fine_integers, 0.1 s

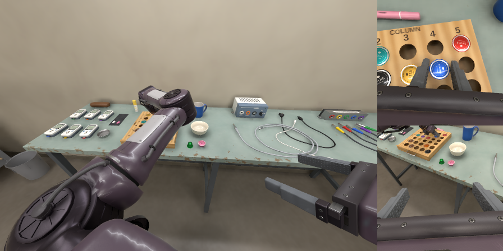R 366 -19 294, 33 80 -50, 92 -38 -1, 110. L 602 606 51, 61 19 -76, 31 -95 1, 36. Camera 124 54 521, 63 49 -60, 61 -79 0
36636,-1857,29439,-19327,-12784,-11072,11000,60176,60638,5072,-28248,-4446,-10330,3590

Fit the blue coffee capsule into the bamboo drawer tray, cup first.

36652,-1850,29432,-19320,-12783,-11083,11000,60201,60622,5031,-28220,-4398,-10233,5090
